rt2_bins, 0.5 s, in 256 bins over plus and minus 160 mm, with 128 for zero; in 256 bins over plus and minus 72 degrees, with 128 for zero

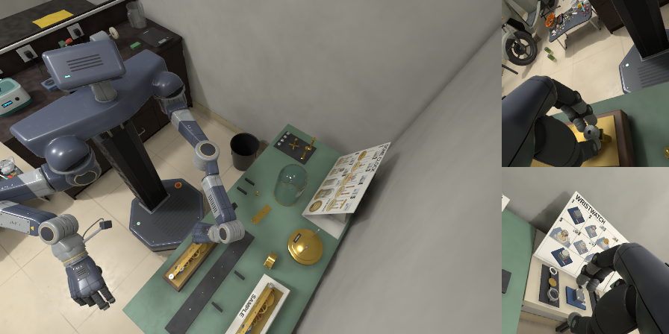R 435 -421 258, 35 -21 -91, 89 -22 39, 34, tips 14 22 124, 24 71 125, 6 71 125, -10 40 66, -21 39 59. L 501 -86 91, -1 -1 -100, 94 34 -1, 13, tips 16 -32 124, 24 -60 125, 7 -60 124, -10 -43 56, -22 -42 51. Base. Camera 774 -260 1108, -27 46 -85, 80 59 7

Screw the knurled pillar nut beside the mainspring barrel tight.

0 128 128 128 128 128 128 165 128 128 128 128 128 128 128 128 128 128 128 128 128 128 128 128 128 127 128 128 147 201 128 142 132 129 120 129 128 122 129 128 128 128 128 128 128 128 128 128
